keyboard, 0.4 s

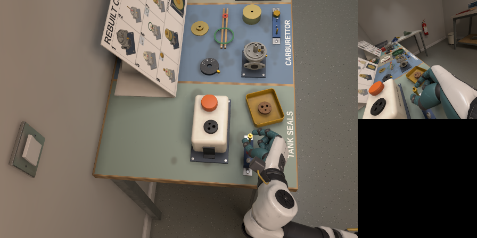R 82 884 352, -52 56 64, 77 -1 63, 9, tips 15 30 124, 16 63 125, 7 44 74, -10 40 66, -21 39 59. Base. Camera 1815, -11 90 42, 99 12 0

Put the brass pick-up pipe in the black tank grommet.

> x8 thumb 0 5 0 index 1 -6 0
